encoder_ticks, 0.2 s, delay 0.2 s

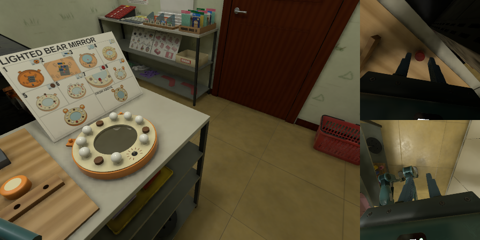R joints 125 80 -109 130 -76 98 54, 316 -316 157, 0 0 -100, -6 -100 0, 30. L joints 98 99 -103 47 -88 85 -133, 190 787 43, -1 1 -100, 99 16 -1, 41. Torso joints 310. Base. Head 17 39. Camera 111 25 449, 74 23 -63, 30 -96 0
3465,2959,808,3533,1186,3163,2664,30,3160,3174,872,2585,1052,3013,540,41,310,0,0,2048,2244,2493

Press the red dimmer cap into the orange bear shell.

3466,2959,808,3532,1187,3164,2664,30,3166,3170,811,2580,1091,2972,536,41,309,0,0,2048,2243,2493
